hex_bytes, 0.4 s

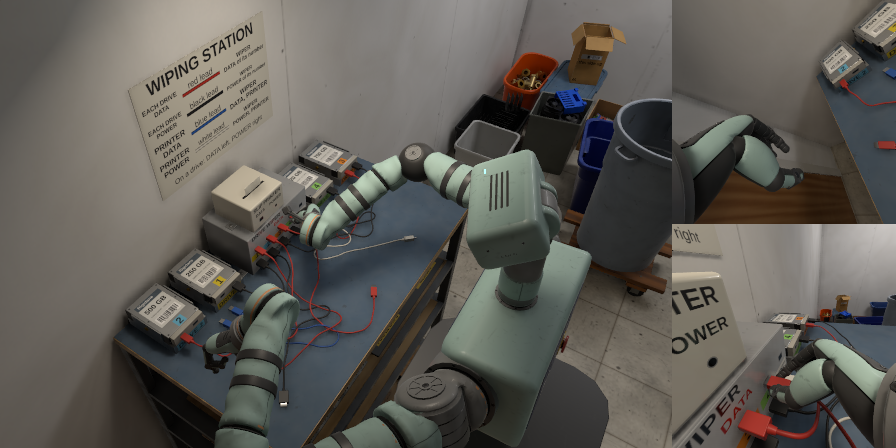R -113 1042 1044, -64 65 40, 55 3 83, 2, tips 12 30 104, 13 51 105, 6 37 53. L -204 899 505, -2 98 -17, 99 0 -14, 16, tips 13 -19 104, 13 -59 105, 6 -36 62. Base. Camera 1132, 0 71 70, 100 0 0

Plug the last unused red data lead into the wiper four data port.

8347F684E7C77F78E5FFF80E8057FF8008008008008008007FD8037FF800800800CD1800800800800800800800800800800800800
